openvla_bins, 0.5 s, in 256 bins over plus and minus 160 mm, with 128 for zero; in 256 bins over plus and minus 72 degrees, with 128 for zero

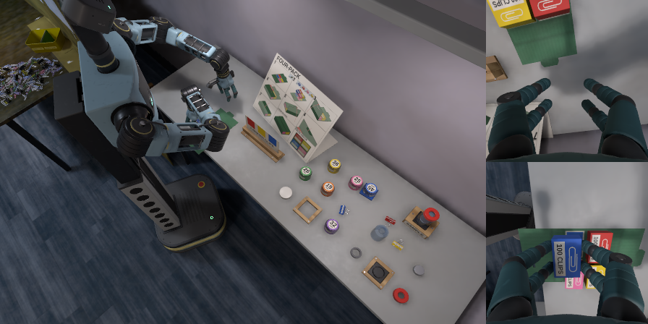R -212 -188 1465, 2 42 91, 72 -63 28, 35, tips 19 -26 131, 19 25 131, -19 26 131, -19 -26 130. L -72 -335 1487, 12 46 88, -52 -73 45, 47, tips 19 32 131, 19 -31 131, -19 -32 131, -19 31 131. Base. Camera 1233, -8 -48 -87

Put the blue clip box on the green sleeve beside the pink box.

129 142 151 128 129 129 47 128 128 128 128 129 129 128 129 129 128 127 128 128 128 128 128 128 128 108 128 128 128 128 128 128 128 128 128 128 128 128 128 128 128
